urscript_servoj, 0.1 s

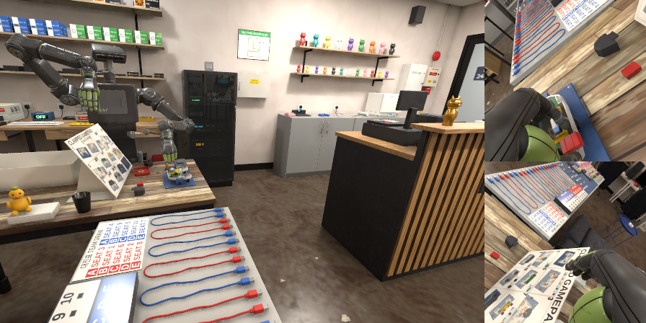R joints 142 24 -114 116 95 -69 87, 424 -44 1106, 0 0 -100, 100 0 0, 96, tips 15 -12 123, 21 106 124, 4 106 125, -13 107 122, -28 104 102. L joints 36 45 -40 102 35 -72 36, 534 257 811, -1 1 -100, -100 4 1, 19, tips 15 -23 124, 15 -71 126, 6 -43 74, -10 -40 66, -22 -39 59. Torso joints 380. Base. Camera 1747 137 1244, -86 40 -32, 41 91 4
servoj([2.4804, 0.4210, -1.9859, 2.0160, 1.6662, -1.1973, 1.5261]) # right
rq_move(0) # right
set_thumb([0.015, -0.012, 0.123]) # right
set_index([0.021, 0.106, 0.124]) # right
set_middle([0.004, 0.106, 0.125]) # right
set_ring([-0.013, 0.107, 0.122]) # right
set_little([-0.028, 0.104, 0.102]) # right
servoj([0.6337, 0.7884, -0.7002, 1.7875, 0.6097, -1.2577, 0.6294]) # left
rq_move(205) # left
set_thumb([0.015, -0.023, 0.124]) # left
set_index([0.015, -0.071, 0.126]) # left
set_middle([0.006, -0.043, 0.074]) # left
set_ring([-0.010, -0.040, 0.066]) # left
set_little([-0.022, -0.039, 0.059]) # left
set_torso([0.380])
set_base([0.000, 0.000, 0.0000])

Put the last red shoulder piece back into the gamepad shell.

servoj([0.6521, 0.7925, -0.6921, 1.8016, 0.6264, -1.2860, 0.6272]) # left
set_ring([-0.010, -0.041, 0.065]) # left
set_little([-0.021, -0.039, 0.059]) # left
